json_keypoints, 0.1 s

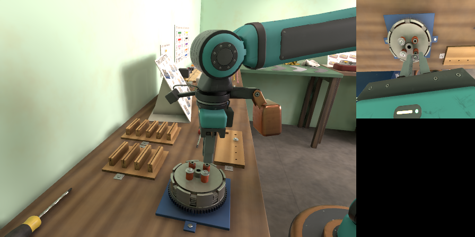R 612 333 106, 0 0 -100, 32 -95 0, 17. Camera 532 744 371, 32 -86 -39, -93 -36 1
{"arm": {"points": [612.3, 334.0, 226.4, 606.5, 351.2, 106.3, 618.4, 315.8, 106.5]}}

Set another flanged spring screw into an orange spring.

{"arm": {"points": [612.0, 333.3, 222.0, 608.9, 342.5, 101.9, 615.4, 323.2, 102.0]}}
